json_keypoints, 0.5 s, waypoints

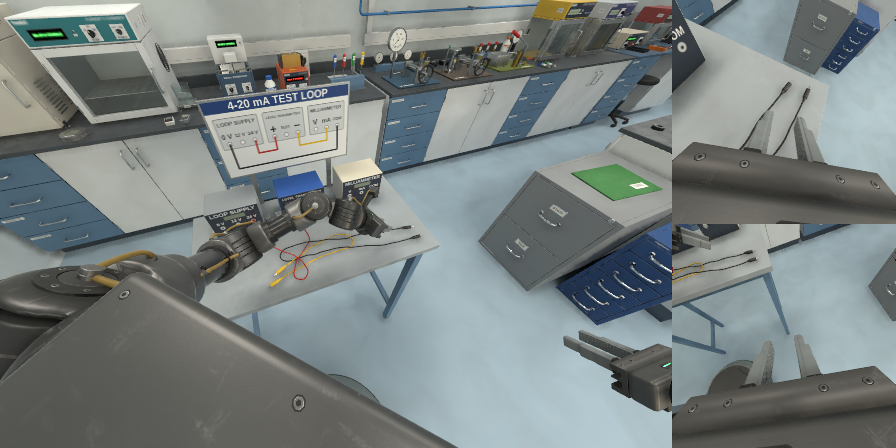R 430 -362 167, 54 46 -71, 64 -76 0, 30. L 628 90 92, 62 -44 -65, -54 -84 5, 31. Head 25 49. Camera 121 33 658, 59 27 -76, 42 -91 0
{"right": {"points": [365.1, -416.7, 251.9, 413.6, -342.9, 167.0, 445.6, -380.8, 166.8]}, "left": {"points": [553.6, 142.7, 169.5, 614.5, 68.6, 93.0, 641.8, 111.0, 90.3]}, "head": [0.433, 0.860]}

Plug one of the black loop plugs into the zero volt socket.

{"right": {"points": [364.8, -416.8, 252.0, 413.3, -343.0, 167.1, 445.3, -380.9, 166.9]}, "left": {"points": [606.8, 75.3, 147.8, 647.5, -6.9, 66.5, 684.8, 27.2, 66.2]}}
